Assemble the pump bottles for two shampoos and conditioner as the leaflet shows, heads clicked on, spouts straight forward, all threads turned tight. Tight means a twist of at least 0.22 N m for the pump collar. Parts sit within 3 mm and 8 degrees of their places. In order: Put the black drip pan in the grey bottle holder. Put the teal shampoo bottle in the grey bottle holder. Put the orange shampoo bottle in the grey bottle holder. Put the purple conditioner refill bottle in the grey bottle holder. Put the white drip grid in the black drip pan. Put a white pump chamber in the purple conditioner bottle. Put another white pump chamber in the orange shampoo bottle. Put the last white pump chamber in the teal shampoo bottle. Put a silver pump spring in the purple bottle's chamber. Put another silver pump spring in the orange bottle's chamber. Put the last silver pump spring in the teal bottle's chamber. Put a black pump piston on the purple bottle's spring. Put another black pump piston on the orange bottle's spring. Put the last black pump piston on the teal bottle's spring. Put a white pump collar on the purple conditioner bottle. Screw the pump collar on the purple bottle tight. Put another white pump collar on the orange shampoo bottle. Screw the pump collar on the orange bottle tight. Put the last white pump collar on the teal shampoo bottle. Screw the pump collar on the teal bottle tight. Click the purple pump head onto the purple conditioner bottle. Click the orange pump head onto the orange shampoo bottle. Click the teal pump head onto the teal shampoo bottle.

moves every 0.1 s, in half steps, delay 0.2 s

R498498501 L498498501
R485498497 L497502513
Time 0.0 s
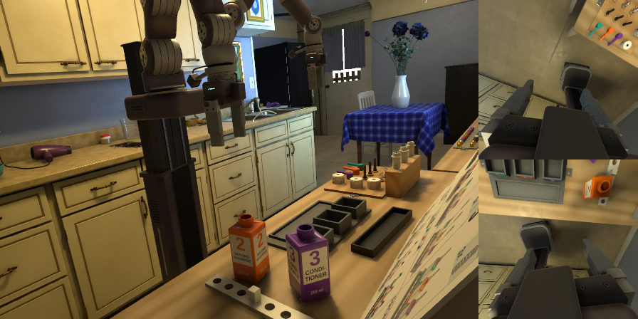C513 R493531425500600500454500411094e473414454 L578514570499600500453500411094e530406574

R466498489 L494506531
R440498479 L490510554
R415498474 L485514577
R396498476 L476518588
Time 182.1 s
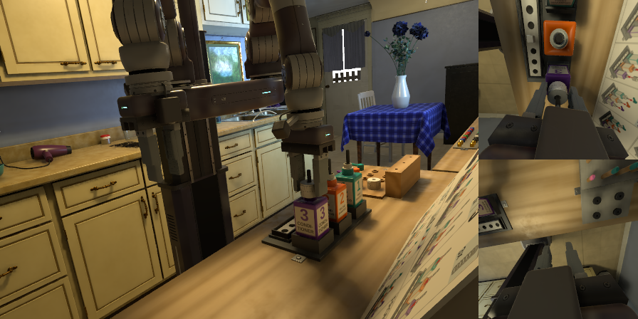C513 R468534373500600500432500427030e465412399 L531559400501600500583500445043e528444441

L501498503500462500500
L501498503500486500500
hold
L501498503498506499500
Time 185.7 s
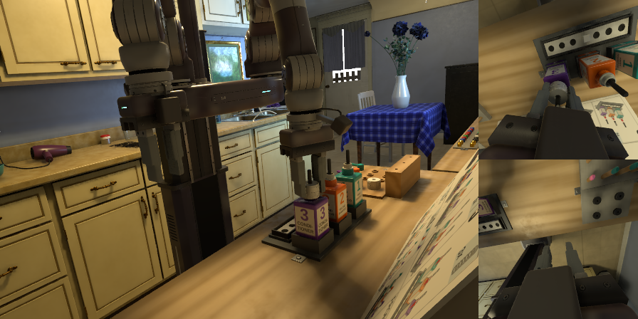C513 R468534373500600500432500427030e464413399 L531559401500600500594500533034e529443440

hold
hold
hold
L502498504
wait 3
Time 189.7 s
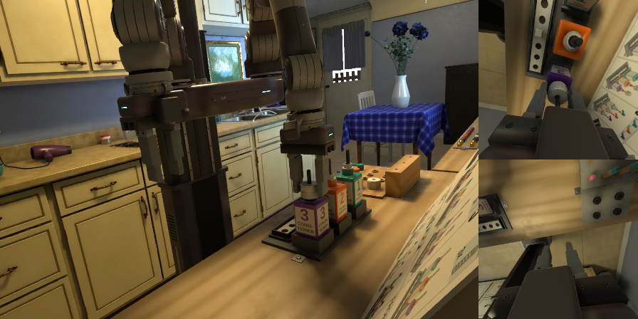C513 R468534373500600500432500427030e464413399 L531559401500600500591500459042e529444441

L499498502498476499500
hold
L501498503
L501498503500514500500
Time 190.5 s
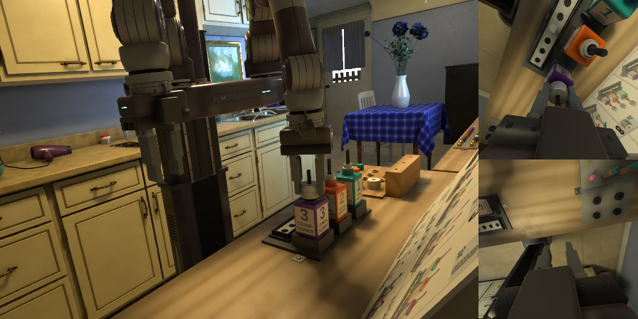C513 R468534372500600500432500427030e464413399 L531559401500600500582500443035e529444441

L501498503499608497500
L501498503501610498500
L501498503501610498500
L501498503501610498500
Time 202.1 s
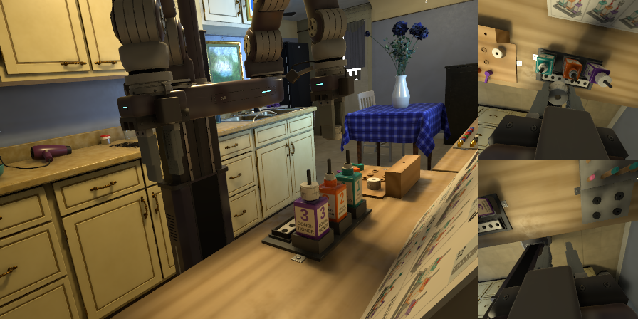C513 R468534372500600500432500427030e465413399 L549536422501600501432502427036e539420454

L496552492
L499532502
hold
L499500504
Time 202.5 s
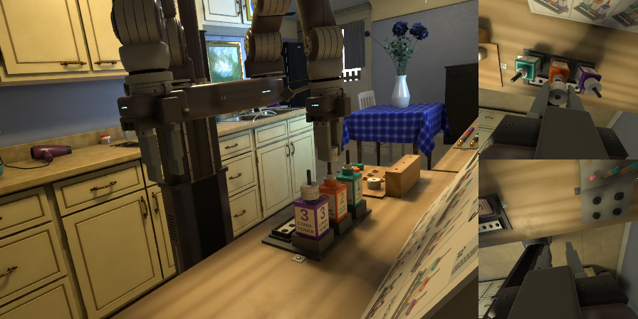C513 R468534372500600500432500427030e465412399 L546548417501600501432501427036e539428448

hold
hold
L501502503
L501506503
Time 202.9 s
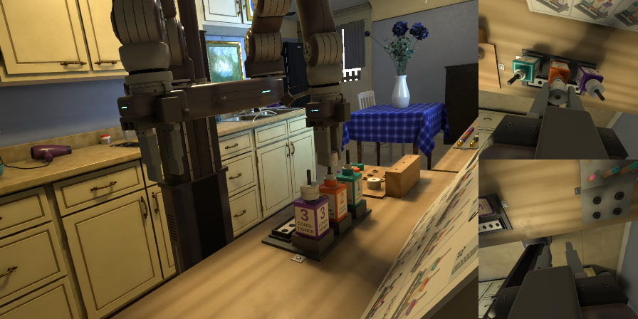C513 R468534373500600500432500427030e464412399 L546549417501600500432501427036e539428448

L501510503
L501510503
L501508503
L498508503
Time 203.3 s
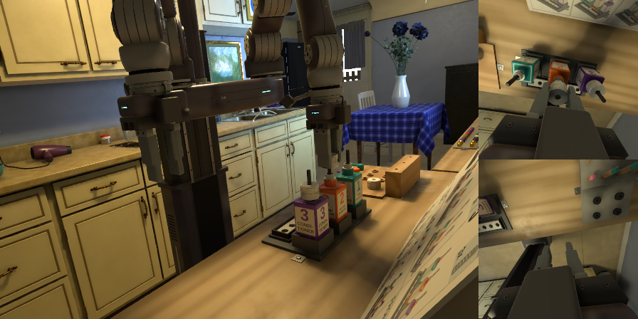C513 R468534373500600500432500427030e464412399 L546551417501600500432501427036e539430447

L498510503
L501510503
L501508503
L501508503
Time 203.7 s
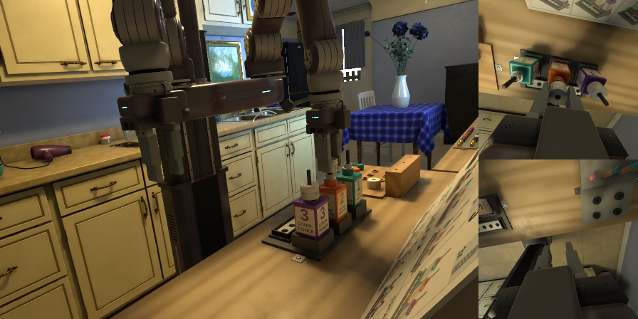C513 R468534373500600500432500427030e464412399 L546553417501600500432501427036e539432446

L501508503
L499510504
L499510504
L501508503
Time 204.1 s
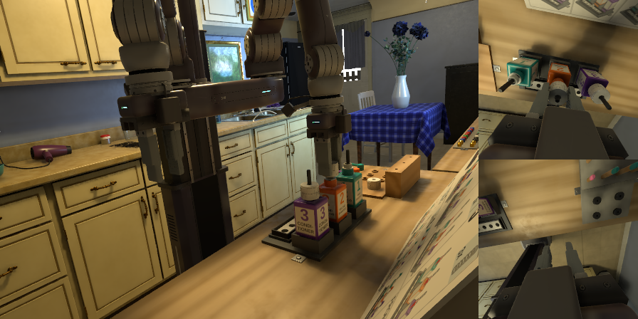C513 R468534373500600500432500427030e464412399 L546555417501600500432501427036e539434445

L500508500
L499508502
L501506503
L501498503
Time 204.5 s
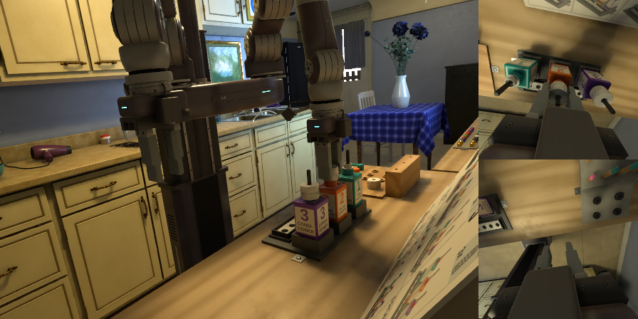C513 R468534372500600500432500427030e464412399 L546558417501600500432501427036e540435444

hold
hold
hold
hold
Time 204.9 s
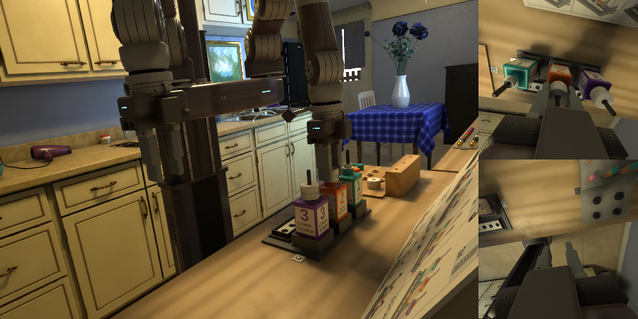C513 R468534372500600500432500427030e465412399 L546558417501600500432501427036e540435444

hold
L499498504500504500500
L499498504500526500500
L501498503500554500500
L501498503502582501500
L501498503502602501500
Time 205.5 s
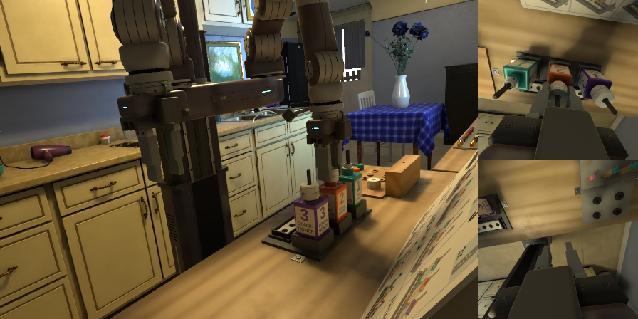C513 R468534372500600500432500427030e464412399 L546558417501600500419501442036e540435444

L499500504500612500500
L499500504500614500500
L499498504500614500500
L501498503501614498500
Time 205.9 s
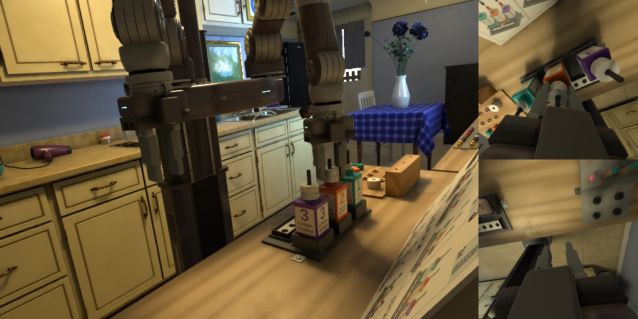C513 R468534372500600500432500427030e464412399 L546558417500600500400500508036e540436444

L501500503501614498500
L501500503500614500500
L501498503500614500500
L501498503500616500500
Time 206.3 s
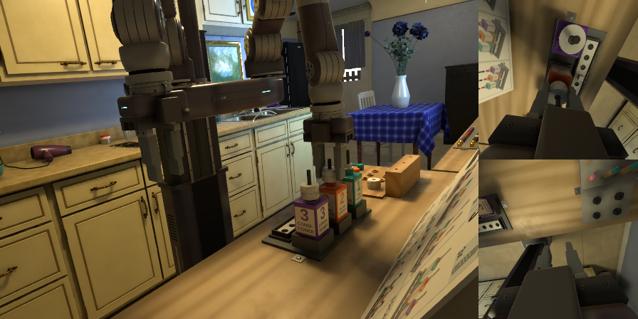C513 R468534372500600500432500427030e464412399 L546558417500600500449500586036e540436444

L501500503501616498500
L501500503501614498500
L501500503500614500500
L501500503500610500500
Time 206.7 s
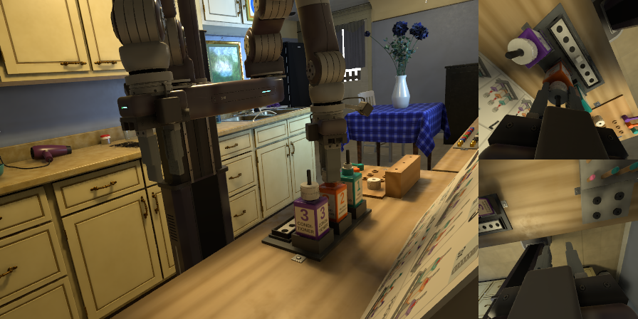C513 R468534373500600500432500427030e464412399 L546558417500600501522499598036e540436444

L501498503500592500500
L501498503498570499510
L501498503498540499507
L501498503500514500500
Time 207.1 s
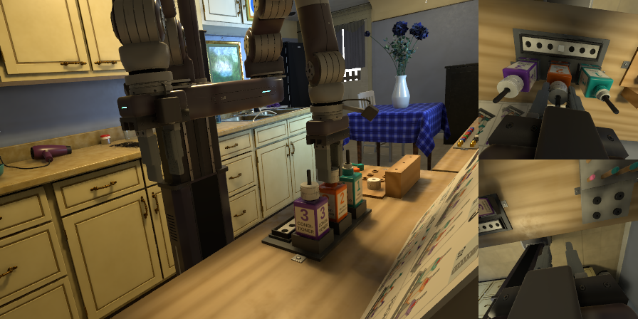C513 R468534372500600500432500427030e465412399 L546558417500600500585500553046e540436445

hold
L501500503500494500500
L501500503500472500500
L501498503500446500500
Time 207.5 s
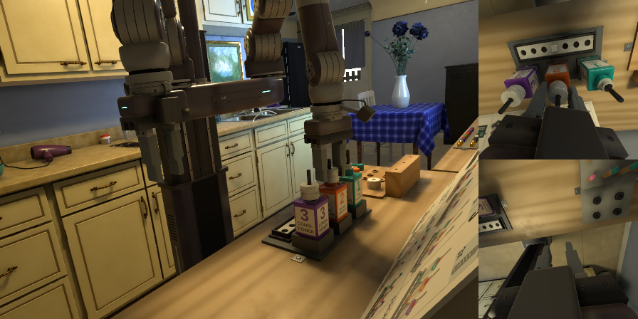C513 R468534373500600500432500427030e464412399 L546558417500600501588500548043e540436444

L501498503500416500500
L498498503500396500500
L498498503500386500500
L501498503500384500500
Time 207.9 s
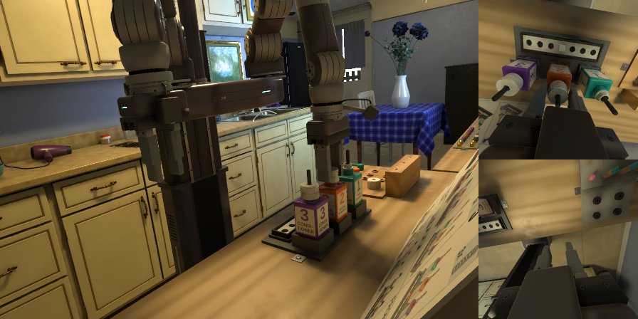C513 R468534372500600500432500427030e464412399 L546558417500600501556499583043e540436445

L501498503500384500500
L501498503500384500500
L501498503500384500500
L501498503500384500500
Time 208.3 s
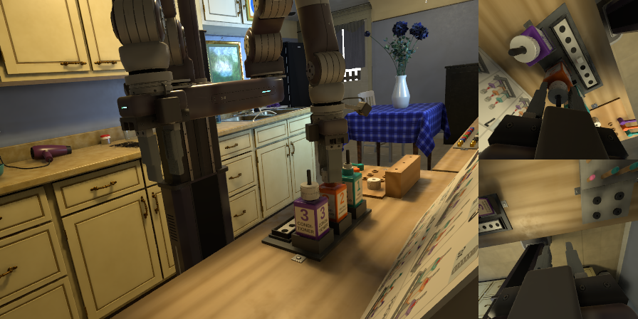C513 R468534372500600500432500427030e464412399 L546558417500600501473499596043e540436445

L501498503500384500500
L499498502500384500500
L498500503500384500500
L499500504500384500500
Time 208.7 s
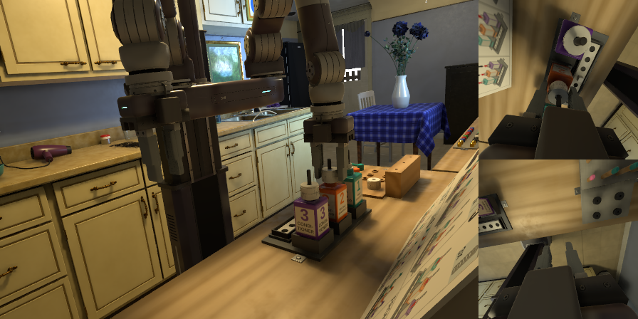C513 R468534373500600500432500427030e464412399 L546558417500600501409500541043e540436445

Re499500502 L501498503500384500500e502498494
L501498503500384500500
L501498503500384500500
L501498503498384499500
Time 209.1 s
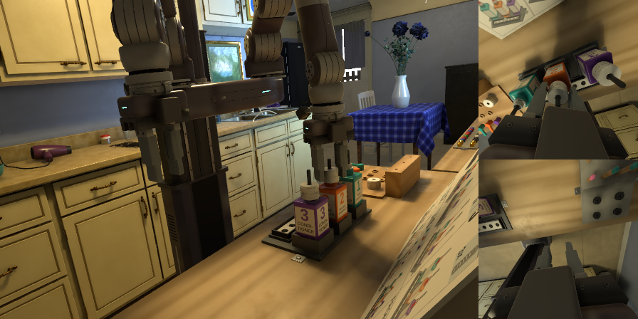C513 R468534373500600500432500427030e464412399 L546558417500600501409500458043e540436444

L499498502498384499500
L498500503499384502500
L501498503499384502500
L501498503500384500500
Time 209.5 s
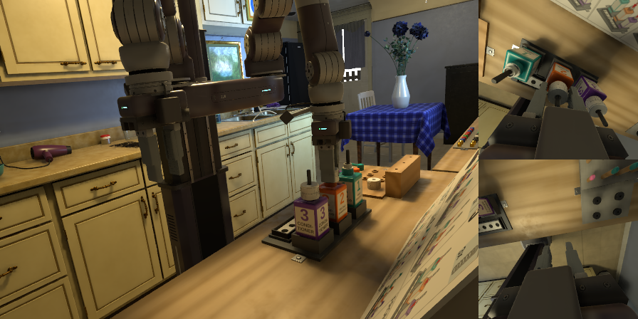C513 R468534372500600500432500427030e464413399 L546558417500600501485501401043e540436444

L501498503500384500500
L501498503498384499500
L501498503498384499500
L498498503500388500500
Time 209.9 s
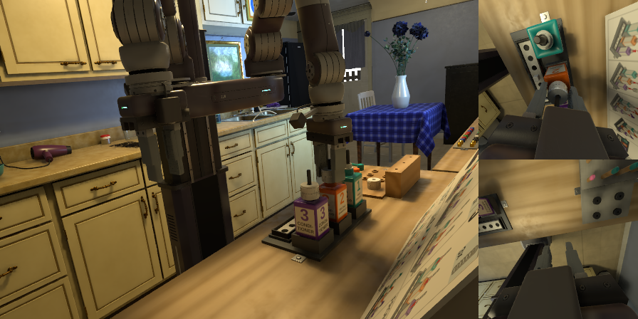C513 R468534372500600500432500427030e464413399 L546558417500600501566500425043e540436444

L499498502500408500500
L501498503500430500489
L501498503500460500500
hold
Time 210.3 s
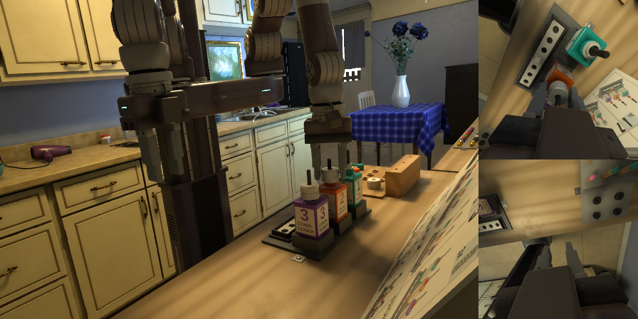C513 R468534373500600500432500427030e464413399 L546558417500600501598500480043e540436444

hold
L501498503498506499500
L501498503498528499500
L501498503500554500500
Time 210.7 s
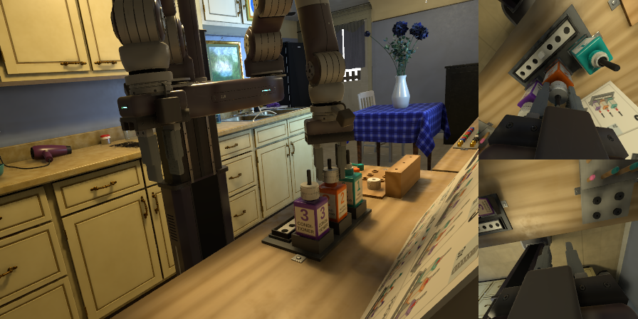C513 R468534372500600500432500427030e464413399 L546558417500600501599500490035e540436445

L501500503500584500500
L501500503500604500500
L501500503500614500500
L501500503500616500500
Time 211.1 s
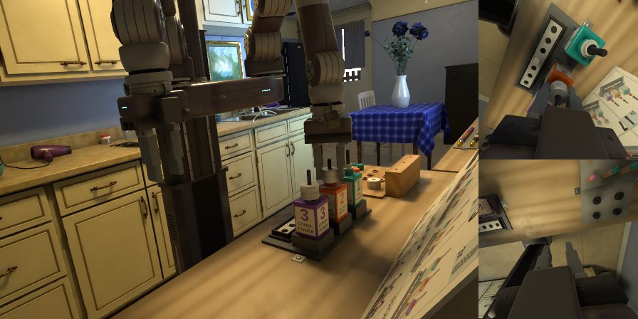C513 R468534373500600500432500427030e464413399 L546558417500600501578500437035e540436445

L501500503500616500500
L501500503500616500500
L501500503500616500500
L501500503500616500500
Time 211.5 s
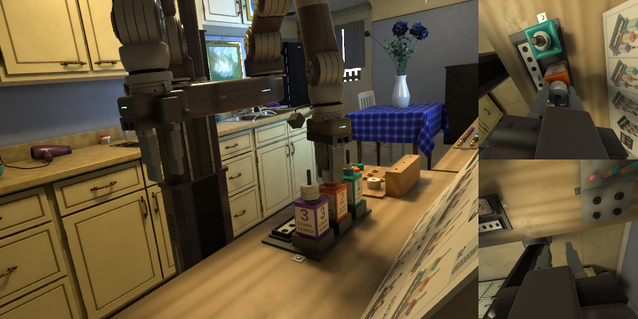C513 R468534373500600500432500427030e464413399 L546558417500600500502500400035e540436445

L501500503500616500500
L501500503500616500500
L501500503500618500500
L501498503500616500500
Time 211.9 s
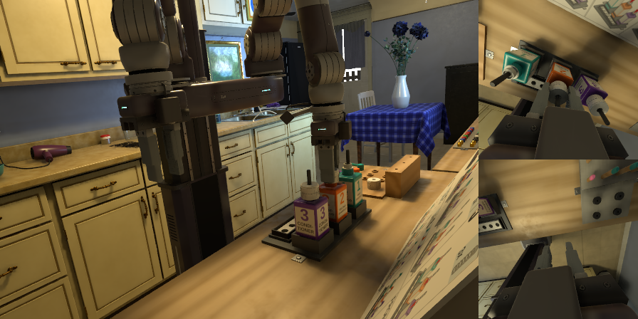C513 R468534373500600500432500427030e464413399 L546558417500600500433500426035e540436445

L501498503501616498500
L501500503501616498500
L501500503498616499500
L501500503498616499500
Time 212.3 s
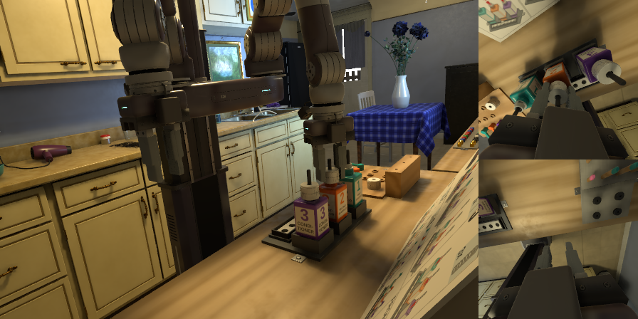C513 R468534372500600500432500427030e464413399 L546558417500600501400500504035e540437445

L501498503500616500500
L501498503500614500500
L501500503498614499500
L501500503498616499500
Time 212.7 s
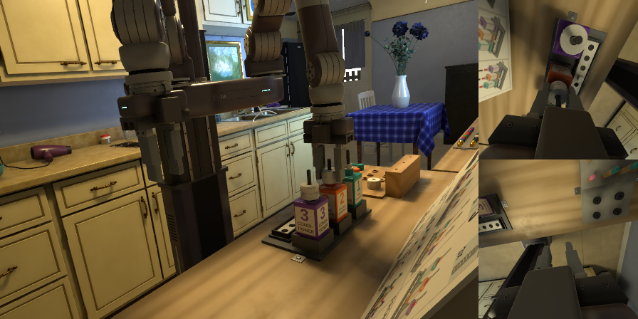C513 R468534372500600500432500427030e464413399 L546558417499600501447499585035e540437445

L501498503498616499500
L501498503498616499500
L501500503500618500500
L501500503500612500500
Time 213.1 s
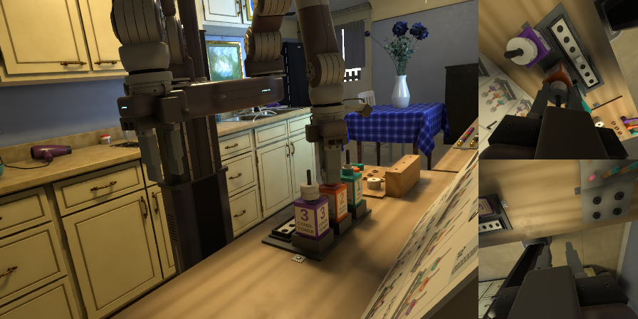C513 R468534373500600500432500427030e464413399 L546559417500600500531500595035e540437445

L501498503498594499500
L501498503498572499500
L499498502500540500500
hold
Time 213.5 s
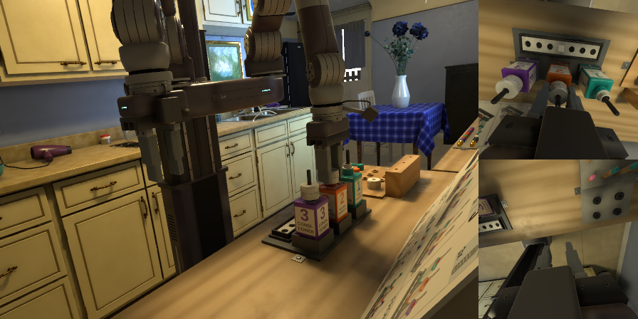C513 R468534372500600500432500427030e464413399 L546559417500600500585500552035e540437445

L501498503500502500500
hold
L501498503500500500510
L501498503500500500508
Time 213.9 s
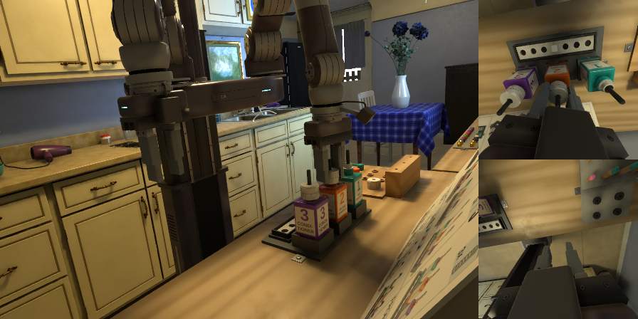C513 R468534372500600500432500427030e464413399 L546559417500600501588500547035e540437445

hold
hold
L499500502498494499500
L499500502498472499500
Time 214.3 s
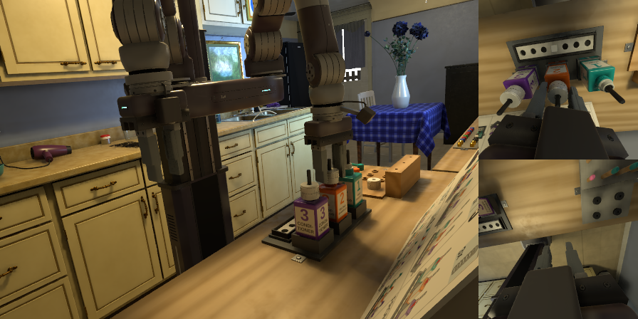C513 R468534373500600500432500427030e464413399 L546559417500600501588500547043e540437445

L499498504500446500500
L501498503500418500500
L501498503500396500500
L501498503499386502500
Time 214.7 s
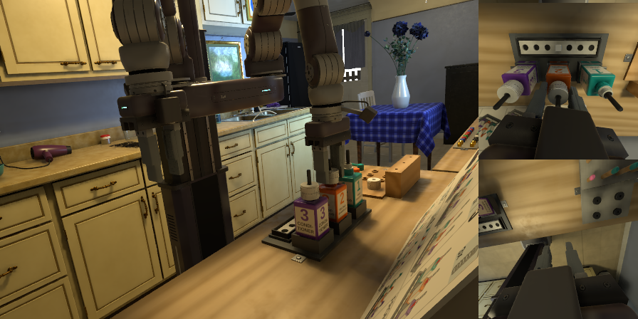C513 R468534372500600500432500427030e464413399 L546559417500600501571499570043e539437445

L501498503499384502500
L501498503500384500500
L501498503500384500500
L498498503500384500500
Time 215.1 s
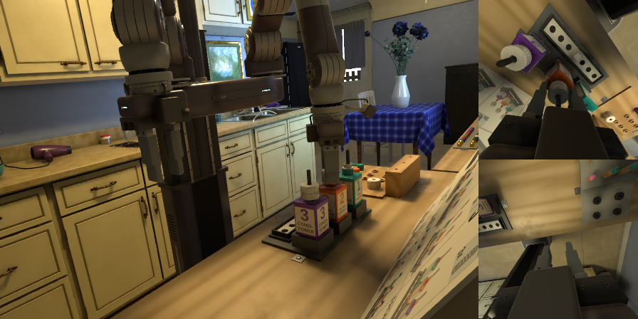C513 R468534373500600500432500427030e464413399 L546559417500600500495500600043e540437445

L498498503500384500500
L501498503500384500500
L501500503500384500500
L501500503500384500500
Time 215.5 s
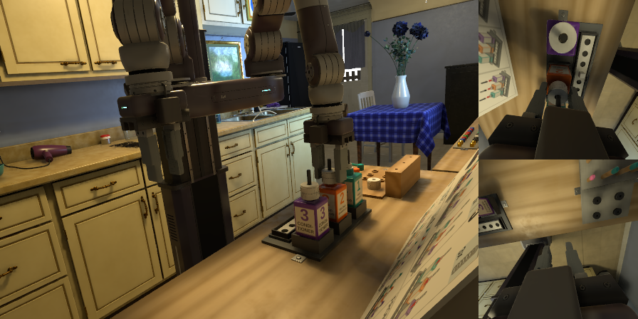C513 R468534372500600500432500427030e464413399 L546559417500600500414500551043e539437445

L501498503499384502500
L501498503499386502500
L501498503500386500500
L499498502500384500500
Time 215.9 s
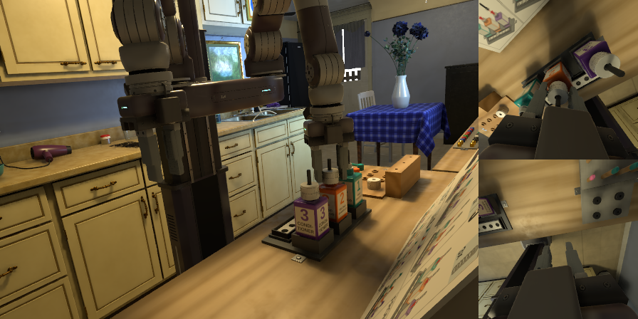C513 R468534372500600500432500427030e464413399 L546559417500600500406500467043e540437446

L499498502500384500500
L501498503500384500500
L501498503499386502500
L501498503497384501500
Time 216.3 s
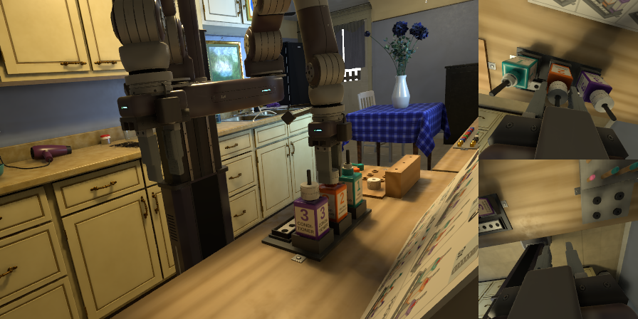C513 R468534372500600500432500427030e464413399 L546559417500600501454501411043e539437445

L499498504498384499500
L498498503500384500500
L499498502500384500500
L501500503500384500500
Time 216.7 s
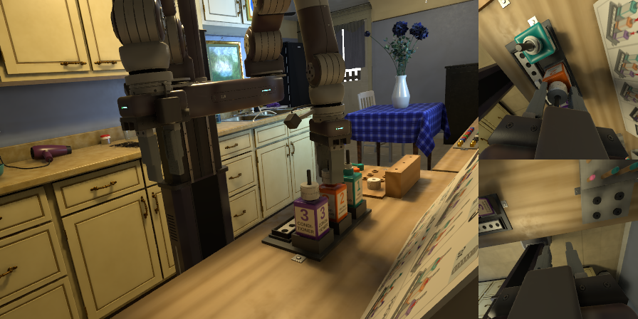C513 R468534373500600500432500427030e464413399 L546559417500600500548500412043e539437446

L501500503500388500500
L501498503500406500500
L501498503498430499489
L501498503498462499500
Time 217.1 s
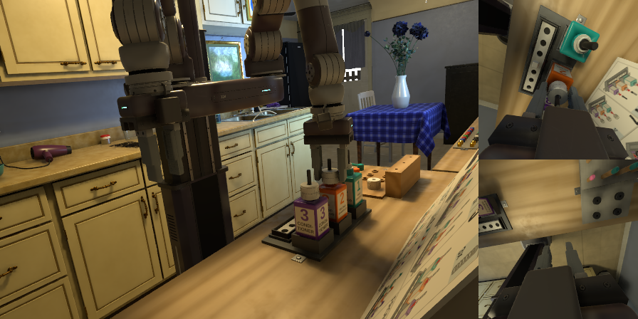C513 R468534372500600500432500427030e464413399 L546559417500600501597500474043e539438446

L498498503500486500500
hold
L501498503500506500497
L501498503500528500500
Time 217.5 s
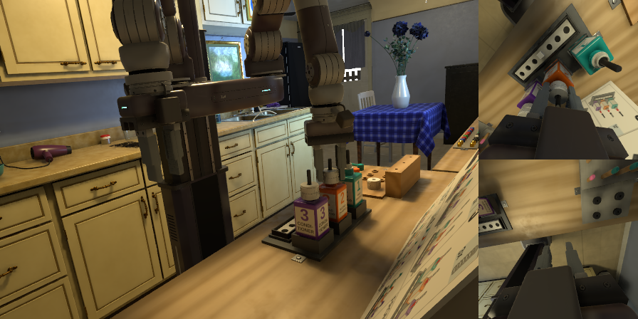C513 R468534373500600500432500427030e464413399 L546559417500600501600500492035e539437446

L501498503500554500500
L501498503500584500500
L501498503500606500500
L501498503500612500500
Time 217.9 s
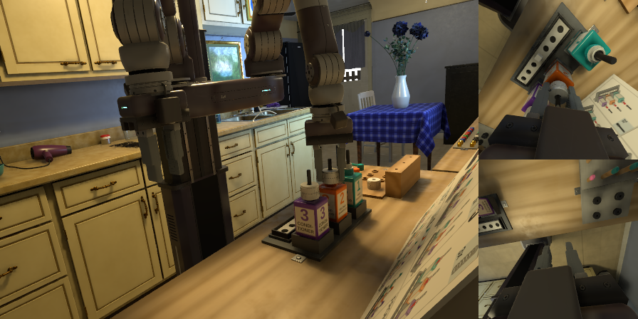C513 R468534372500600500432500427030e464413399 L546559417500600501593500463035e539437446

L501498503500616500500
L501498503500616500500
L501498503500616500500
L501498503500616500500
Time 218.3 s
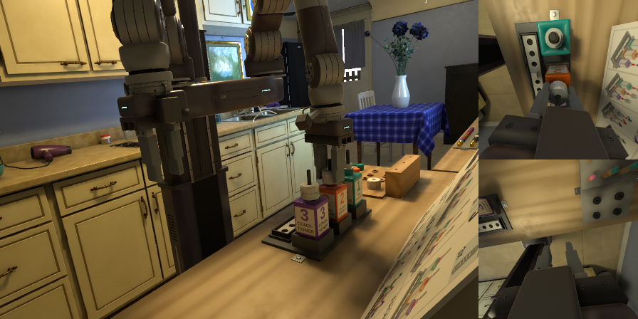C513 R468534372500600500432500427030e464413399 L546559417500600500524500403035e539438446

Re499500502 L501500503500616500500e501498491
L501500503500616500500
L501498503500616500500
L501498503500618500500
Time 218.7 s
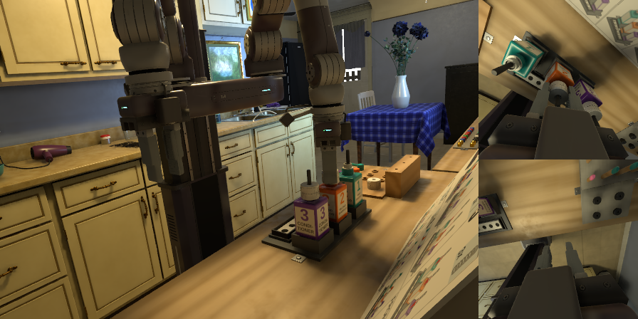C513 R468534373500600500432500427030e464413399 L546559417500600500450500413035e540437445

L501498503498618499500
L501498503498616499500
L501498503499616497500
L501498503501616498500
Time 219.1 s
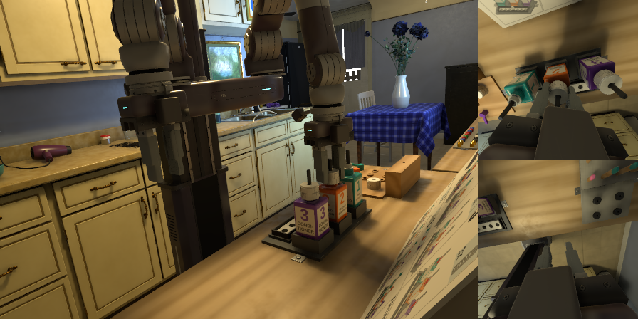C513 R468534373500600500432500427030e464413399 L546559417499600500402499482035e540437445

L501498503500616500500
L501500503498616499500
L501500503498618499500
L501498503498616499500
